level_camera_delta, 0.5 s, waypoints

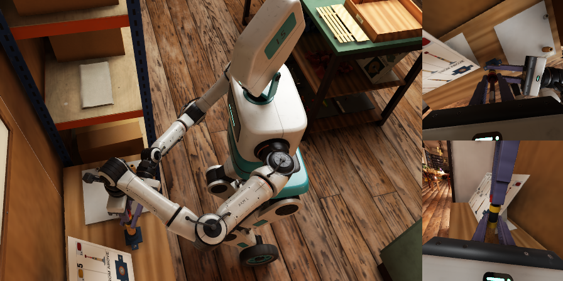R -221 1180 504, -22 17 -96, -97 0 23, 26. L -219 1111 510, 0 100 0, 4 0 100, 28. Base. Camera 1311, 4 81 59, 100 -5 0

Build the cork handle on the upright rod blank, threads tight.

R500500500500500500474 L500501500500615500473 B500500500
